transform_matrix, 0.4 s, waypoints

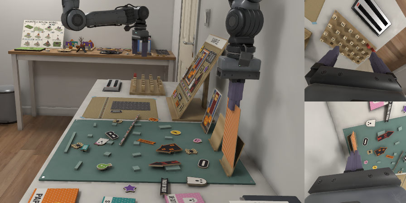R 196 -652 990, 0 0 -100, -87 50 0, 0. L 430 259 993, 0 0 -100, 0 100 0, 94. Base. Camera -387 -1173 1214, 52 81 -29, 85 -53 4
right matrix: -0.497 -0.868 0.001 0.196 -0.868 0.497 -0.002 -0.652 0.001 -0.001 -1.000 0.990; gripper: 0.000
left matrix: -1.000 0.000 0.000 0.430 0.000 1.000 0.000 0.259 0.000 0.000 -1.000 0.993; gripper: 0.094
base: 0.000 0.000 0.000

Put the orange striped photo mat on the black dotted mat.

right matrix: -0.497 -0.859 -0.121 0.163 -0.868 0.492 0.071 -0.502 -0.001 0.141 -0.990 1.003
